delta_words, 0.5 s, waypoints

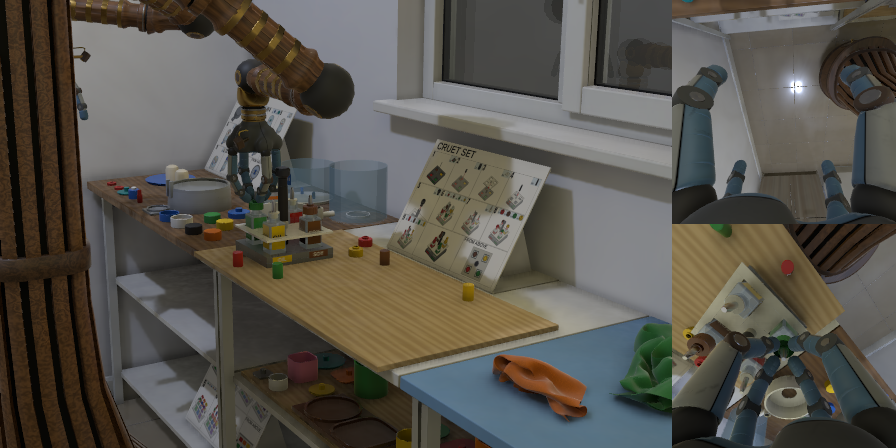R -194 541 2364, 0 100 0, -52 0 86, 24, tips 0 -22 179, 22 0 179, 0 22 179, -22 0 179. L -772 389 2687, 0 100 0, 94 0 -33, 195, tips 0 110 179, 110 0 179, 0 -110 179, -110 0 179. Base. Camera 698, 0 25 97, 100 0 0

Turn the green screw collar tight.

R down 8 ccw 3 open 1t500500500i500500499m501500500r500500499 L right 0
